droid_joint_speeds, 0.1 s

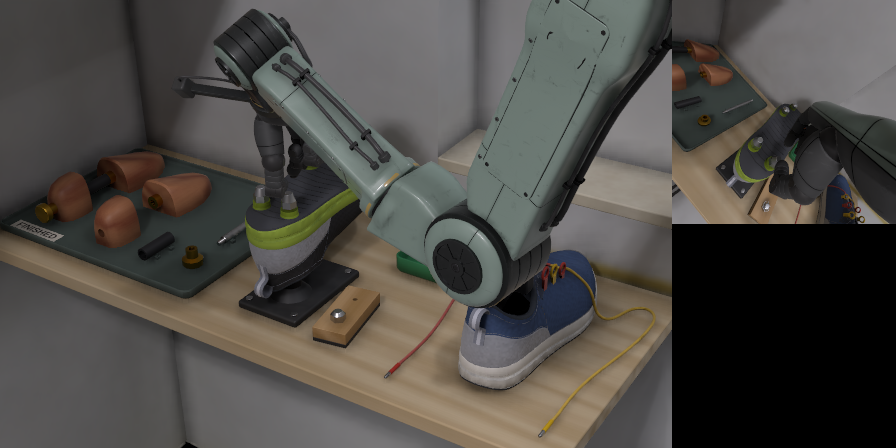R joints 10 15 105 -34 -101 55, 574 -191 992, 0 0 -100, 23 -97 0, 14, tips 22 33 129, 23 80 130, 8 53 89, -13 48 80. Torso joints 754. Camera -183 850 1647, 48 -73 -49, -85 -53 -4

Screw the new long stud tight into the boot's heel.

[0.00, 0.00, 0.00, 0.00, 0.00, 0.00, 0.73, 0.000, -0.119, 0.110, -0.020, 0.131, 0.102, 0.000, -0.002, 0.011, 0.000, 0.000, 0.000, 0.000]
